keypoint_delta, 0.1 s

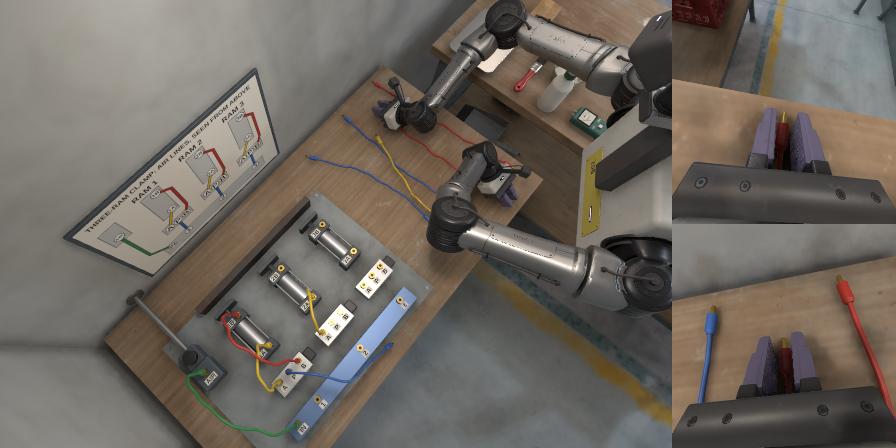R 141 1148 755, -61 58 54, 66 0 75, 19. L 514 1148 446, 63 57 -53, -64 0 -77, 19. Base. Camera 1170, 0 95 31, 100 0 0

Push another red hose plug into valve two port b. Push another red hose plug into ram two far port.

R500502501512500514488500486 L500502500512500514488500486
